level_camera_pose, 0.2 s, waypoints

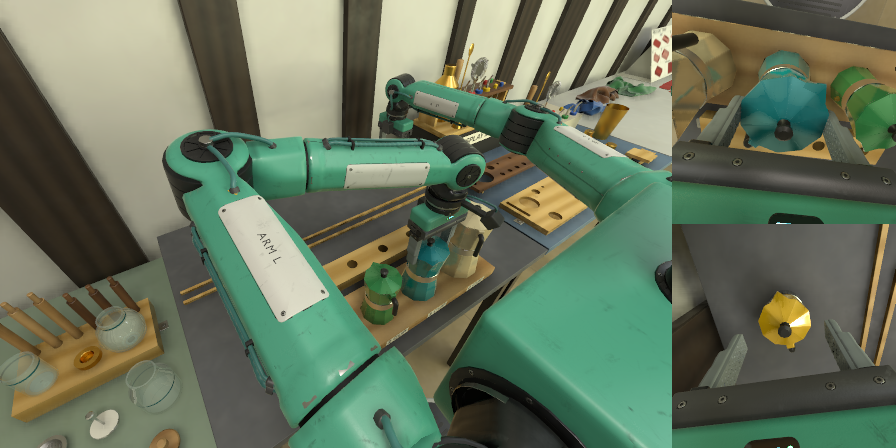R 193 515 942, -1 100 1, 61 1 -79, 83. L 196 466 431, 0 100 0, -85 0 -52, 82. Base. Camera 619, 0 68 74, 100 0 0
R548629486499600501561501421083 L549616358500600500415500448082 B500500500

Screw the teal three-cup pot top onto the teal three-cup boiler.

L549617358500600499400500494072
